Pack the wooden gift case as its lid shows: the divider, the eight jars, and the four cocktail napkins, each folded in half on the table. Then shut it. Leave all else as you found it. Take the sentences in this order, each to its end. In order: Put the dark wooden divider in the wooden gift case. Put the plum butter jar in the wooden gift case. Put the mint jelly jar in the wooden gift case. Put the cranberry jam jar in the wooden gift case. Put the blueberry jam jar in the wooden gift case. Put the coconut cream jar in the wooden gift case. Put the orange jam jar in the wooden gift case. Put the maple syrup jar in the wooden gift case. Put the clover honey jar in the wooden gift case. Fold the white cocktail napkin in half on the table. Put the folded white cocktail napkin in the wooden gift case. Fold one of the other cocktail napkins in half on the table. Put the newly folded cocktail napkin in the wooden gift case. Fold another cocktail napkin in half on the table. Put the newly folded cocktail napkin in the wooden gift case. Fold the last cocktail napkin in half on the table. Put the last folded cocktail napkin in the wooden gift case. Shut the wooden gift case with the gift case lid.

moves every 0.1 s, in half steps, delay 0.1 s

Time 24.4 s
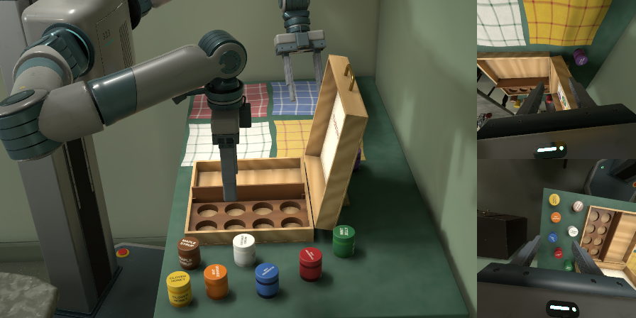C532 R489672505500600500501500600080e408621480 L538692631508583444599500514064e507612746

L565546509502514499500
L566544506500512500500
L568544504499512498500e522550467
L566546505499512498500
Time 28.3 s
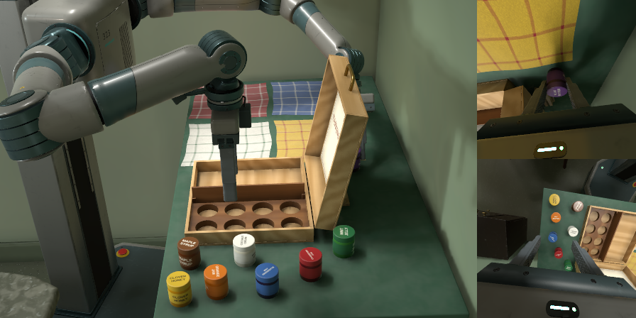C532 R489672504500600500501500600080e408620480 L565731617499584445600500499048e519646720

L499448534e495466528
L500428546
L497422549
L497426549
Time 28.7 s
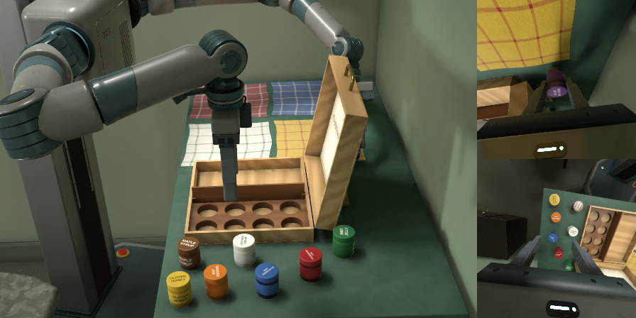C532 R489672505500600500501500600080e408620480 L566723623500584445600499499048e518641725

L494428547
L477440537e488468539
L458452528e486466539
L441464521e485468537
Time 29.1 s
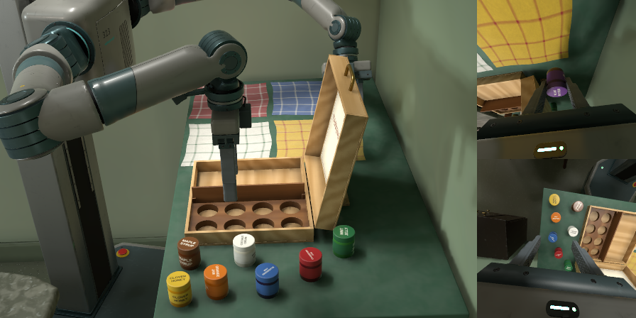C532 R489672505500600500501500600080e408620480 L564712630500584445600499499048e516634734

L434466516e485470535
L422476511e484472533
L414486505e485474529
L407490501499500502500e486472525
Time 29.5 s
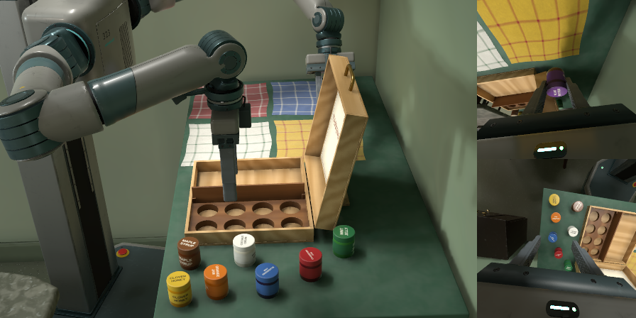C532 R489672505500600500501500600080e408621480 L552707632500584445600499499048e513628741

L404492498
L402492498
L403494494
L413494470
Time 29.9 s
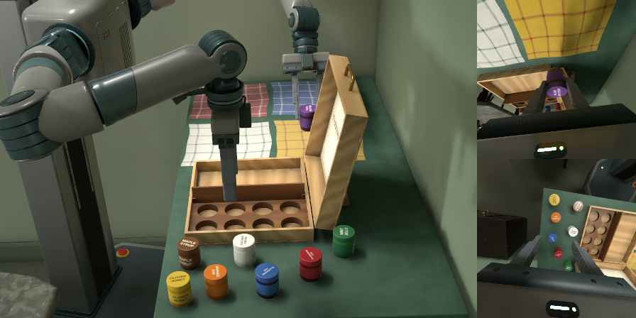C532 R489672505500600500501500600080e408621480 L536706632500584445600500500048e510623745

L422494445e517470448
L431494426e525470425
L434494419
L434492419
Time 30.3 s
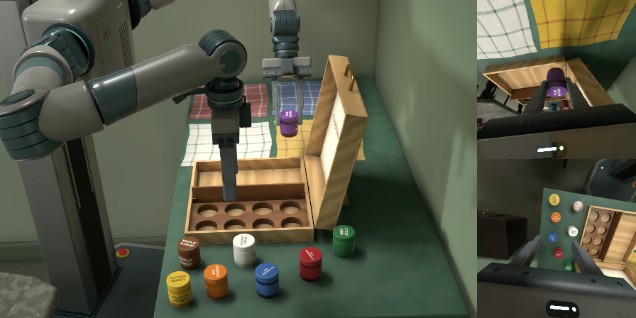C532 R489672505500600500501500600080e409621480 L522706622500584445600500499048e512617739

L432492419
L432494419
L432494419e517492406
L431496417e516498400
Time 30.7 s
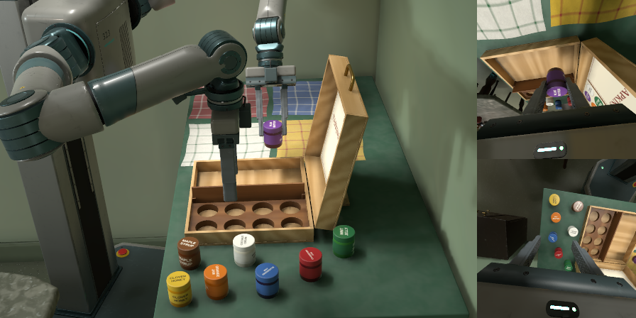C532 R489672505500600500501500600080e409621480 L511705607500584445600500499048e516614724

L431498416e513502399
L430502414e510510395
L430502412
L430502412
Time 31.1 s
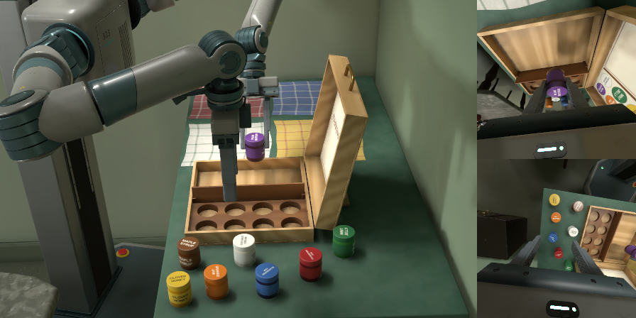C532 R489672504500600500501500600080e409620480 L499705592500584446600500499048e518614707

L430500412
L428500412
L428500414e489518393
L430502412e481514389
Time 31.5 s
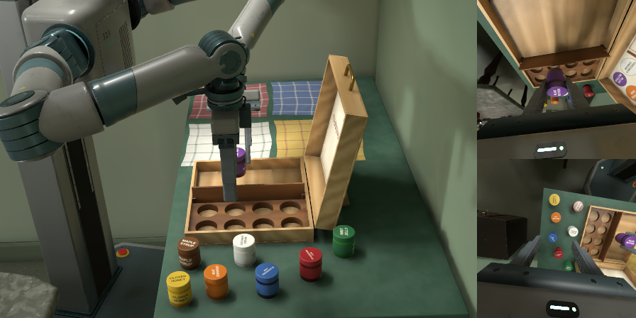C532 R489672504500600500501500600080e409621481 L487706576499584446600500499048e518617688

L430502412
L430502412
L431502417
L449512437
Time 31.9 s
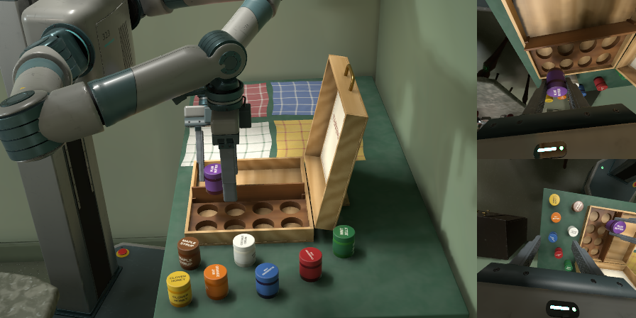C532 R489672504500600500501500600080e409620481 L475707560499584446600500499048e514620668

L466522460
L479528477
L485532483e489524470
L491532490e491524475
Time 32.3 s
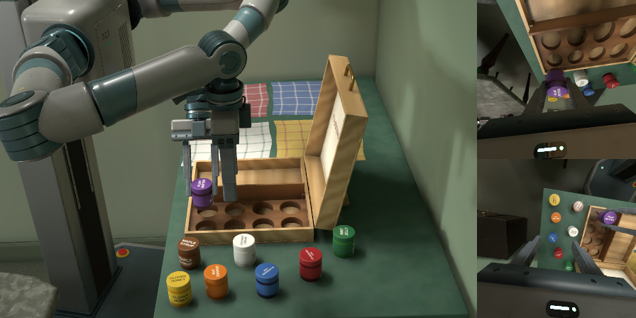C532 R489672504500600500501500600080e409620481 L469711552499584445600500499048e511624657

L495534495
L496536501
L497536503
L499536502
